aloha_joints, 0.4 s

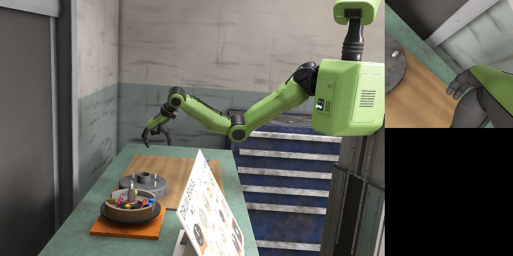R joints 37 27 82 -98 7, 577 -427 976, -27 -21 -94, 88 -44 -16, 74, tips 15 2 125, 24 91 125, 6 91 125, -10 40 66. Torso joints 741. Base. Camera 916 987 1380, -31 -92 -22, -95 31 6
[0.649, 0.466, 1.439, -1.704, 0.125, 0.77, 0.015, 0.002, 0.125, 0.024, 0.091, 0.125, 0.006, 0.091, 0.125, -0.010, 0.040, 0.066, 0.741, 0.000, 0.000, 0.000]

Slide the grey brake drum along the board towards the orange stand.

[0.647, 0.465, 1.445, -1.708, 0.125, 0.77, 0.015, 0.002, 0.125, 0.024, 0.092, 0.125, 0.006, 0.091, 0.125, -0.010, 0.040, 0.066, 0.741, 0.011, 0.001, 0.168]
